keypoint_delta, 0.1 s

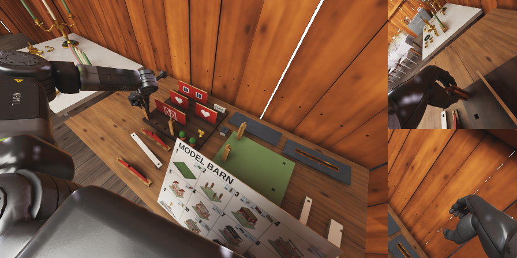R 498 136 166, 10 86 49, 18 -50 85, 40, tips 15 20 124, 21 74 125, 4 74 125, -12 75 122, -27 77 109. L -248 517 549, 0 100 0, 80 0 -60, 16, tips 14 -33 125, 22 -65 125, 3 -64 124, -10 -40 66, -21 -39 59. Base. Head 22 51. Camera 1427, 0 79 62, 100 0 0

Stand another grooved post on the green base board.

R500500500499502496501498504t500500500i500499500m500500500r500500500l500500500 L499497500489499509513499491t499483495i500506499m501508497r500500500l501500500 E500499
